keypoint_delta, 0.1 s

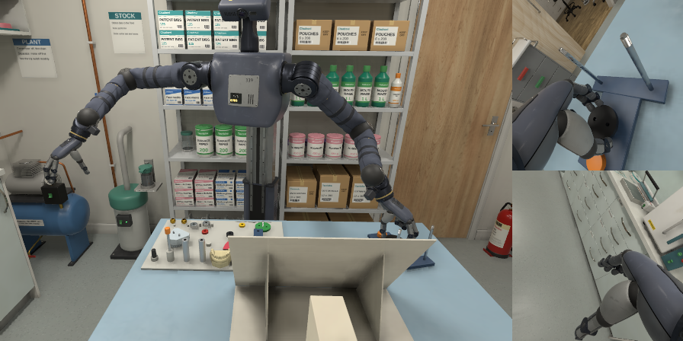R -676 430 1024, 0 100 0, -70 0 -71, 96, tips 15 -12 123, 21 106 124, 4 106 125, -13 107 122, -28 104 102. L 462 569 848, 0 100 0, -84 0 54, 51, tips 14 -13 124, 25 -79 125, 5 -79 125, -10 -43 56, -22 -41 51. Base. Camera 615, 0 37 93, 100 -1 0

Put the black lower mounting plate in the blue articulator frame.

R500500500t500500500 L497503498515501493490500510t501482497i499509499m500508498r500501500l501500500 B500500500
